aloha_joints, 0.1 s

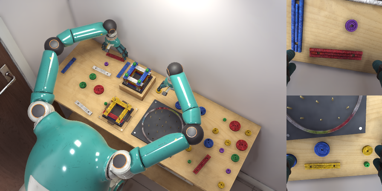R joints 127 70 -77 92 105 -97 -37, 551 -212 127, 0 0 -100, 3 100 0, 126, tips 0 -74 145, 12 73 147, -12 72 147. L joints 134 58 -104 68 -67 81 132, 645 223 65, 3 1 -100, -15 99 1, 126, tips 0 72 146, 12 -71 147, -12 -71 146. Torso joints 343. Base. Camera -192 -554 1612, 39 27 -88, 54 -84 -2
[2.337, 1.013, -1.809, 1.182, -1.171, 1.421, 2.310, 1.00, 0.000, 0.072, 0.146, 0.012, -0.071, 0.147, -0.012, -0.071, 0.146, 2.212, 1.226, -1.342, 1.602, 1.840, -1.698, -0.649, 1.00, 0.000, -0.074, 0.145, 0.012, 0.073, 0.147, -0.012, 0.072, 0.147, 0.343, 0.000, 0.000, 0.000]

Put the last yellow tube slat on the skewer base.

[2.337, 1.013, -1.809, 1.181, -1.171, 1.422, 2.310, 0.99, 0.000, 0.071, 0.146, 0.012, -0.070, 0.147, -0.012, -0.071, 0.146, 2.159, 1.192, -1.351, 1.425, 1.785, -1.682, -0.798, 1.00, 0.000, -0.075, 0.145, 0.012, 0.072, 0.147, -0.012, 0.072, 0.147, 0.343, 0.000, 0.000, 0.000]
